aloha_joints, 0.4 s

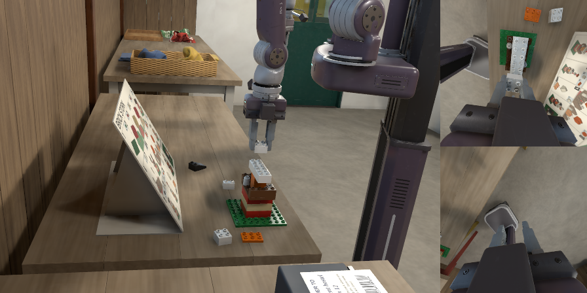R joints 38 -4 39 113 0 32 -19, 285 -362 323, 1 0 -100, -33 -94 0, 37. L joints 38 27 36 123 -5 -6 76, 246 331 174, 0 -1 -100, 95 32 0, 30. Torso joints 806. Base. Camera 142 1306 525, 19 -92 -35, -97 -23 7
[0.662, 0.476, 0.630, 2.148, -0.089, -0.109, 1.322, 0.32, 0.660, -0.070, 0.684, 1.967, 0.005, 0.556, -0.324, 0.40, 0.806, 0.000, 0.000, 0.000]

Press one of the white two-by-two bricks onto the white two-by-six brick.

[0.851, 0.513, 0.620, 2.059, -0.009, -0.054, 1.136, 0.00, 0.659, -0.071, 0.685, 1.967, 0.002, 0.554, -0.321, 0.40, 0.806, 0.000, 0.000, 0.000]
